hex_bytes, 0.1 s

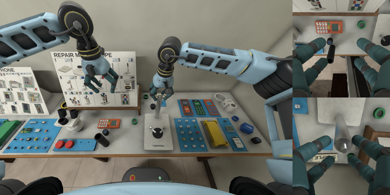R 67 364 317, -4 100 1, -99 -4 -10, 30, tips 18 -22 130, 19 23 131, -19 18 129, -19 -19 129. L -168 282 292, 0 100 0, 100 0 0, 45, tips 19 31 131, 19 -30 131, -19 -30 131, -19 30 131. Base. Head 0 50. Camera 1370, 0 77 64, 100 0 0

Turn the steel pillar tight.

8038268097F981A57AB9D80080080080080080080080380D800800800800800800800800800995800800800800800800800800800800800800800800800800800
